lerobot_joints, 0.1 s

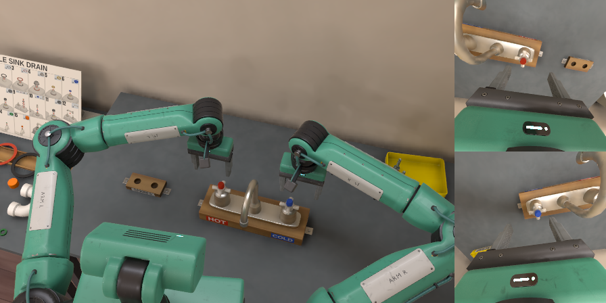R joints 119 60 -103 120 -72 93 -109, 478 -284 213, 1 1 -100, 22 98 1, 80. L joints 101 12 -84 93 -79 98 -109, 533 -47 214, 0 1 -100, 19 98 1, 80. Torso joints 573. Base. Camera -222 -188 1260, 61 8 -79, 9 -100 -3
{"right_j1.pos": 119.1, "right_j2.pos": 60.2, "right_j3.pos": -103.4, "right_j4.pos": 119.6, "right_j5.pos": -72.3, "right_j6.pos": 92.9, "right_j7.pos": -109.1, "right_grip.pos": 73, "left_j1.pos": 101.3, "left_j2.pos": 12.0, "left_j3.pos": -84.2, "left_j4.pos": 92.7, "left_j5.pos": -78.9, "left_j6.pos": 97.6, "left_j7.pos": -109.1, "left_grip.pos": 73, "t1.pos": 573.4, "forward.pos": 0.0, "left.pos": 0.0, "turn_left.pos": 0.0}

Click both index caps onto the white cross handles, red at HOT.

{"right_j1.pos": 121.9, "right_j2.pos": 63.5, "right_j3.pos": -102.9, "right_j4.pos": 119.9, "right_j5.pos": -70.5, "right_j6.pos": 96.2, "right_j7.pos": -111.5, "right_grip.pos": 73, "left_j1.pos": 102.6, "left_j2.pos": 15.2, "left_j3.pos": -83.0, "left_j4.pos": 94.5, "left_j5.pos": -77.2, "left_j6.pos": 99.4, "left_j7.pos": -110.1, "left_grip.pos": 73, "t1.pos": 573.2, "forward.pos": 0.0, "left.pos": 0.0, "turn_left.pos": 0.0}
